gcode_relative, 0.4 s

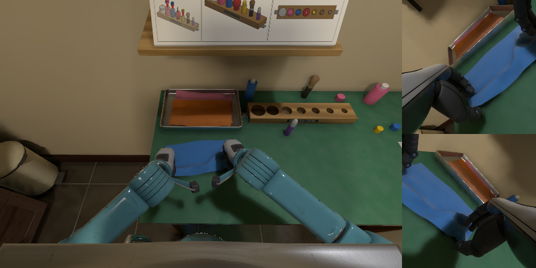R 387 -91 794, 0 0 -100, 99 11 0, 34, tips 15 23 125, 21 71 125, 4 71 125. L 360 95 793, 0 0 -100, -99 -11 0, 33, tips 15 -23 124, 21 -71 125, 4 -71 126. Base. Head 0 57. Camera 134 0 1360, 54 0 -84, 0 -100 0

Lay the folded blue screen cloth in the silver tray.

T1 G91 G1 X0.5 Y0.1 Z-10.9 A0.0 B0.0 C0.0 S33.7
T2 G91 G1 X0.3 Y0.0 Z-10.6
